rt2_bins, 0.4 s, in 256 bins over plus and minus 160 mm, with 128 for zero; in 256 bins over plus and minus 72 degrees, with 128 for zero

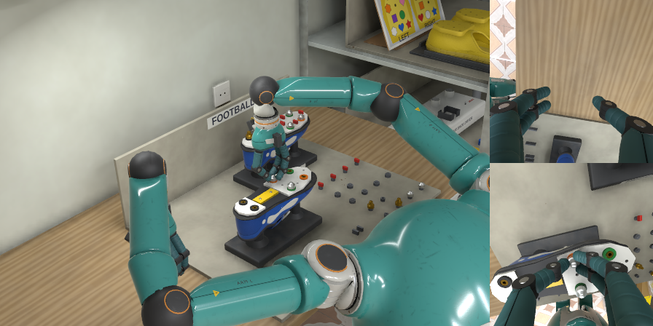R 531 71 172, 1 -5 -100, 10 -99 5, 6, tips 0 -11 144, 12 10 146, -12 14 147. L 350 458 177, 0 -1 -100, 91 41 0, 62, tips 0 40 145, 12 -39 146, -12 -39 147. Base. Camera -741 850 1076, 76 -42 -50, -51 -86 -5

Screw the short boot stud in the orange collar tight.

0 128 128 128 128 128 99 255 128 128 128 128 128 128 128 128 128 128 128 128 128 128 128 128 128 128 128 128 128 128 128 128 128 128 128 128
